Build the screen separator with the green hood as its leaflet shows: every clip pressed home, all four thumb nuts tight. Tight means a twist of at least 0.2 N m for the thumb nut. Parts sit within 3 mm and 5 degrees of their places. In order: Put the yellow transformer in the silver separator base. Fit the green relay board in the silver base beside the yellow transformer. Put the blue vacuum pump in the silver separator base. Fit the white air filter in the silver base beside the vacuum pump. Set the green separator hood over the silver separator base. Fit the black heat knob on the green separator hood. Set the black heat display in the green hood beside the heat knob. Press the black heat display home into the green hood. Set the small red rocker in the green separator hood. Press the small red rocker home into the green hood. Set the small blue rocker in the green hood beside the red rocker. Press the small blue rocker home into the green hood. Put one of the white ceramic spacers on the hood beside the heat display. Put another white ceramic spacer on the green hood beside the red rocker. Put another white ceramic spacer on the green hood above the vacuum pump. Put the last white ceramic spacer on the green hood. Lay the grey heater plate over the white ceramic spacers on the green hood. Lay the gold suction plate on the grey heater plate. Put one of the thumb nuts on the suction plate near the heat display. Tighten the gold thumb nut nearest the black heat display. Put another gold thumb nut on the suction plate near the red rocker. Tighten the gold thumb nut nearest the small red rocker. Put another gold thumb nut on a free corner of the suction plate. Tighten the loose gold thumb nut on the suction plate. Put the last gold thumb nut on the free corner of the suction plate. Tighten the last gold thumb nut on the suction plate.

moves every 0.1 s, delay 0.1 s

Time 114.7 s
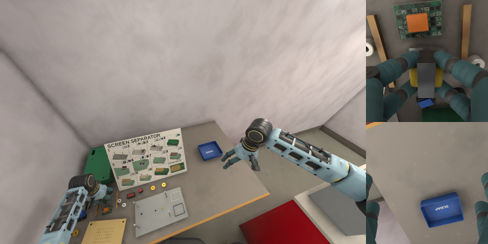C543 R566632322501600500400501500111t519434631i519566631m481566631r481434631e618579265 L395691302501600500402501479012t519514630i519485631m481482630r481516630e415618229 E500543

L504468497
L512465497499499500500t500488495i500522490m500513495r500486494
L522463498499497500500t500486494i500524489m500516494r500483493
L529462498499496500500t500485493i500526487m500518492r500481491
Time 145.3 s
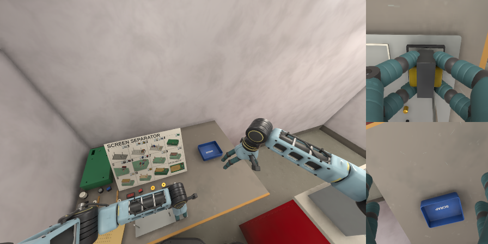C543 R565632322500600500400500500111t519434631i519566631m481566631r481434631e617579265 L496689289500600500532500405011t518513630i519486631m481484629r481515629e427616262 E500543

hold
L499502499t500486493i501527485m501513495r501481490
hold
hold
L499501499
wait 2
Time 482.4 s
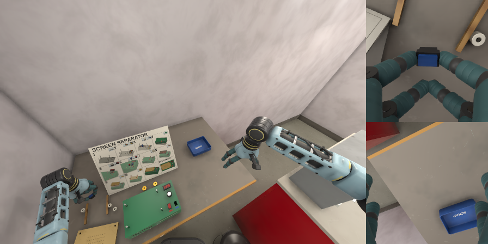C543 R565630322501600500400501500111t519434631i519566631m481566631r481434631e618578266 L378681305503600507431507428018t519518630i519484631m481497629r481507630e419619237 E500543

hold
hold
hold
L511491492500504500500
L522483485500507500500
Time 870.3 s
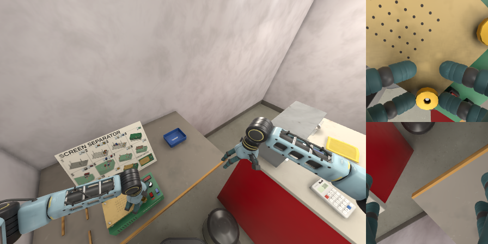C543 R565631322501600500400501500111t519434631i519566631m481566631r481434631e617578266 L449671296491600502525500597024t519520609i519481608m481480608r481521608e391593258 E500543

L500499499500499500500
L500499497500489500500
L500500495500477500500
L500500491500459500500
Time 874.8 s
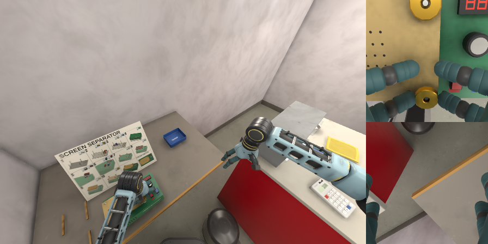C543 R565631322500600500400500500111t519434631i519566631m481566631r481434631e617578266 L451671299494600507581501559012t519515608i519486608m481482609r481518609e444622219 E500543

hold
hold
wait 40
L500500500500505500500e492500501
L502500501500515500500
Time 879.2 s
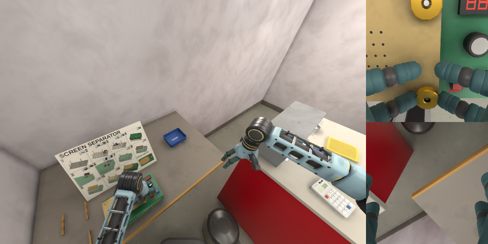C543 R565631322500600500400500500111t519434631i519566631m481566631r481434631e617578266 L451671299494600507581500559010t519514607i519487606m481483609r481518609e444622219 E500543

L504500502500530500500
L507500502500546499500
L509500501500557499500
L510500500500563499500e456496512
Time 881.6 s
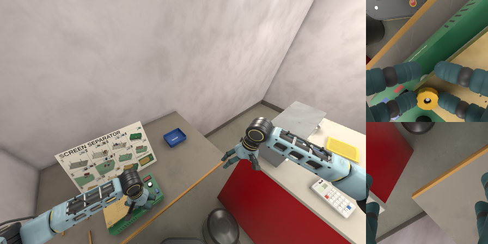C543 R565631322501600500400501500111t519434631i519566631m481566631r481434631e617578266 L453672290498600491402500521010t519514607i519487606m481483609r481518609e394602249 E500543

L491499505500567500500
L492499507500566500500
L494499508500566500500
L496499509500566500500
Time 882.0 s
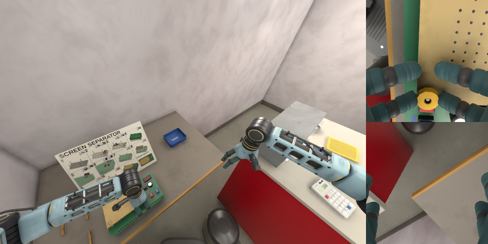C543 R565631322501600500400501500111t519434631i519566631m481566631r481434631e617578265 L450672292492600495450500587010t519514607i519487606m481484609r481518609e392596255 E500543

L498499509500561500500
L500499508500551500500
L500499505500536500500
L500498503500521500500
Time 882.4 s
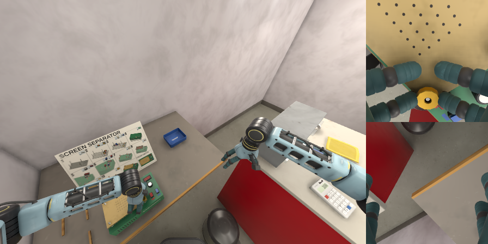C543 R565631322501600500400501500111t519434631i519566631m481566631r481434631e617578266 L449672295491600500508500600010t519514607i519487606m481484609r481518609e391594257 E500543

hold
L500499500
hold
L500499499
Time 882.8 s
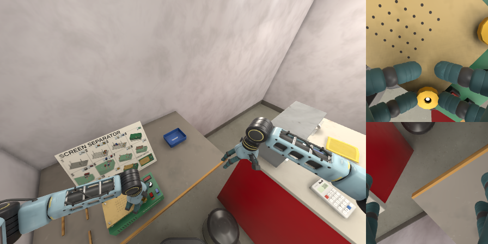C543 R565631322501600500400501500111t519434631i519566631m481566631r481434631e617578266 L449672296491600502526500597010t519514607i519487606m481484609r481518609e391593258 E500543

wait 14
Lt500501500i500499500m500504497r500496497
Lt500504501i500495502m500500499r500499499
Lt500507502i500491503m500495500r500503500
Lt500507502i500491503m500494500r500504500
Lt500505501r500504500
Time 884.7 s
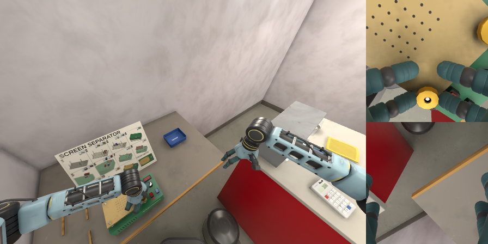C543 R565631322501600500400501500111t519434631i519566631m481566631r481434631e617578266 L449671296491600502526500597021t519519608i519482608m481481609r481520609e391593258 E500543

Lr500502500
Li500499500
hold
L499500498500493500500
L499500496500482500500
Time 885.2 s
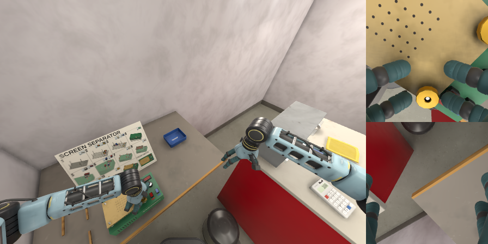C543 R565631322501600500400501500111t519434631i519566631m481566631r481434631e617578266 L449671296491600502526500597028t519522609i519478609m481477609r481523609e391593258 E500543

L499500493500465500500
L500500491500450500500
L502500489500438500500
L504500488500432500500
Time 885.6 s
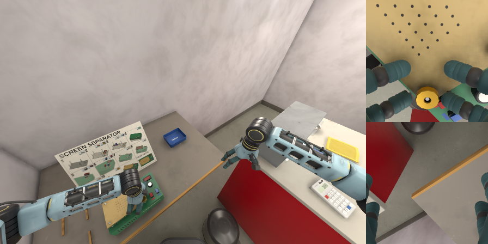C543 R565631322500600500400500500111t519434631i519566631m481566631r481434631e617578266 L449671294491600499494500600028t519522609i519478609m481477609r481523609e391595257 E500543

L506499488500430501500
L507499489500429501500
L508499492500429501500
L510500494500429500500
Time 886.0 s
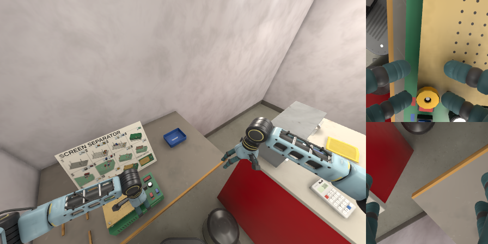C543 R565631322501600500400501500111t519434631i519566631m481566631r481434631e617578266 L451671291494600493426500568028t519522609i519478609m481477609r481523609e392598253 E500543

L511500497500429500500
L512500499500429500500
L511500501500429500500e512517482
L510500503500429500500
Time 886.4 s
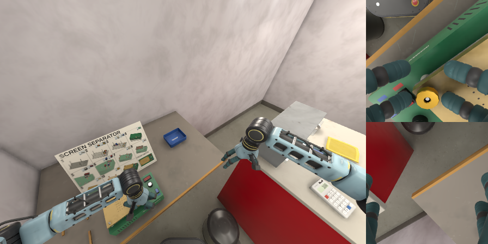C543 R565631322500600500400500500111t519434631i519566631m481566631r481434631e617578266 L454671290501600490401500485028t519522609i519478609m481477609r481523609e396604247 E500543

L509500505500429500500
L509499507500429501500
L507499508500429500500
L505500509501429500500
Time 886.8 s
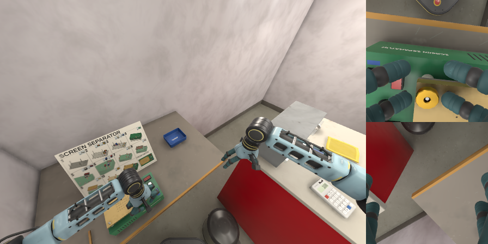C543 R565631322501600500400501500111t519434631i519566631m481566631r481434631e617578266 L458671293508599494442499418028t519522609i519478609m481477609r481523609e401609241 E500543

L502500510501429500500
L500500510501429501500
L497500510500429501500
L495500509500429501500
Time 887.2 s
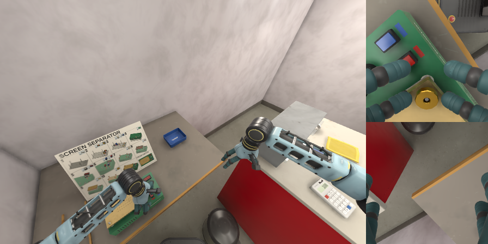C543 R565631322501600500400501500111t519434631i519566631m481566631r481434631e617578266 L458671296510600501518499402028t519522609i519478609m481477609r481523609e408615233 E500543

L493500509501429501500
L491500507501429501500
L490500505501429501500
L488500503501429501500
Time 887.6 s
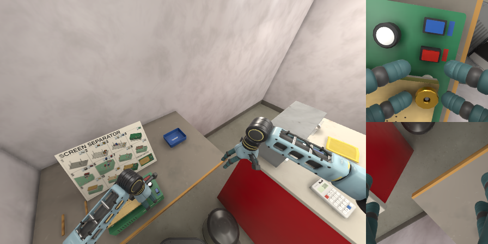C543 R565631322501600500400501500111t519434631i519566631m481566631r481434631e617578266 L456671299506600507583499444028t519522609i519478609m481477609r481523609e420620226 E500543

L488500501500429501500
L488500499500429501500
L489500497500435501500
L491500496500446501500
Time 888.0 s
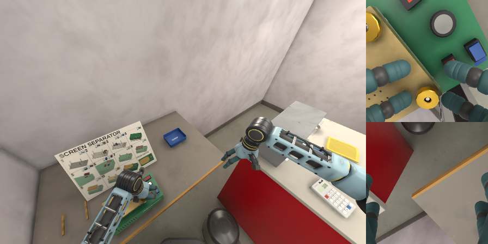C543 R565631322501600500400501500111t519434631i519566631m481566631r481434631e617578266 L452671300499600509598499521028t519522609i519478609m481477609r481523609e436622221 E500543

L494499496500463501500
Le512500499
L499499499
hold
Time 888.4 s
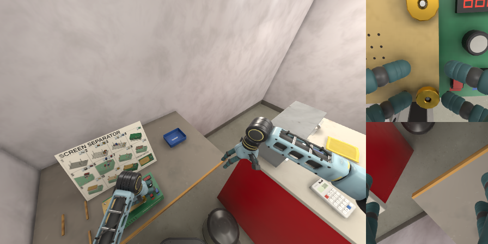C543 R565631322500600500400500500111t519434631i519566631m481566631r481434631e617578266 L450671299495600507582500558028t519522609i519478609m481477609r481523609e442622219 E500543

L499500500500499501500
hold
hold
hold
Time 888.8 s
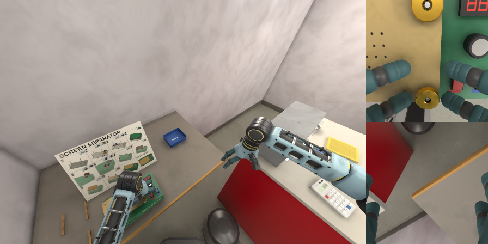C543 R565631322500600500400500500111t519434631i519566631m481566631r481434631e617578266 L450671299494600507581500559028t519522609i519478609m481477609r481523609e442622220 E500543

Lt500495500i500505500m500505500r500495500
hold
Lt500495500i500505500m500505500r500495500
Lt500495500i500505500m500505500r500495500
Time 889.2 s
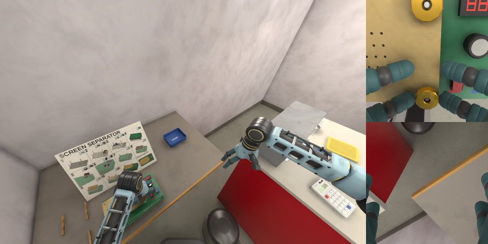C543 R565631322500600500400500500111t519434631i519566631m481566631r481434631e617578266 L450671299494600507581500559019t519518609i519482609m481481609r481519609e442622220 E500543

Lt500495500i500505500m500503500r500500499
Lt500500499i500502498m500502498r500498498
Lt500500498i500503497m500505496r500495496
Lt500500498r500494497
Lt500497499i500503498m500506497r500493497
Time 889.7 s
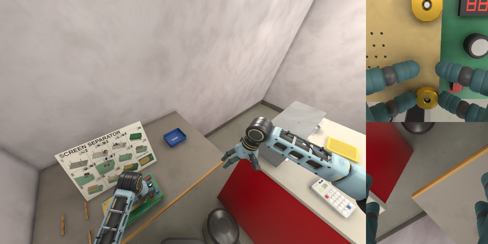C543 R565631322500600500400500500111t519434631i519566631m481566631r481434631e617578266 L450671299494600507581500559011t519515607i519487607m481483609r481518609e442622220 E500543

hold
hold
Li500501500
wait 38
L500499499501503500500
L501499500501512500500
L503500501500524500500
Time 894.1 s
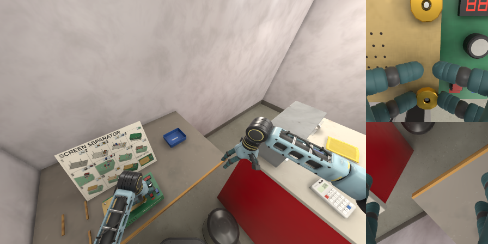C543 R565631322500600500400500500111t519434631i519566631m481566631r481434631e617578266 L450671299494600507581500558007t519512607i519489606m481483609r481517609e442622220 E500543

L506500502500540499500
L508500502500553499500e462498510
L510499500500561499500
L510499498500564499500
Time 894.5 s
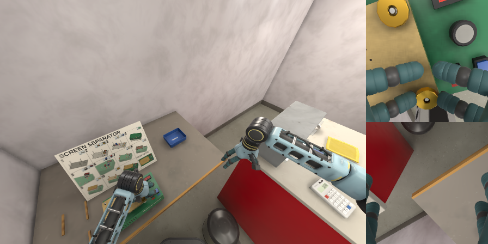C543 R565631322500600500400500500111t519434631i519566631m481566631r481434631e617578266 L452671300497600509597500525007t519512607i519489606m481483609r481517609e435622221 E500543

L510499496500566499500
L510500495500566499500
L509500493500566499500
L507500491499566499500
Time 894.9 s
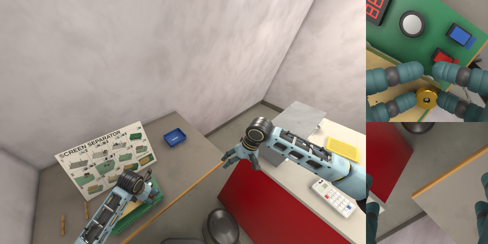C543 R565631322500600500400500500111t519434631i519566631m481566631r481434631e617578266 L456671299505600508584500446007t519512607i519489606m481483609r481517609e418619227 E500543

L506500490499566499500
L505500489499566500500
L502500488500566499500
L500499488500567499500
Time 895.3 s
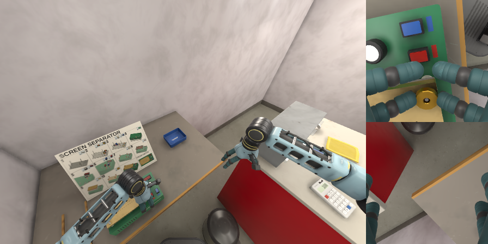C543 R565631322501600500400501500111t519434631i519566631m481566631r481434631e617578266 L458672296508600502525500403007t519512607i519489606m481483609r481517609e408615234 E500543

L498499488499567499500
L496499488499566500500
L494499489499566500500
L493499491499566500500
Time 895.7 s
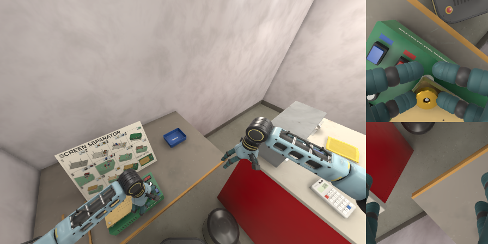C543 R565631322501600500400501500111t519434631i519566631m481566631r481434631e617578266 L458671293508600496452500412007t519512607i519489606m481483609r481517609e400609240 E500543

L491500492499566499500
L490500494499566499500
L489499496500566500500
L489499497500567500500
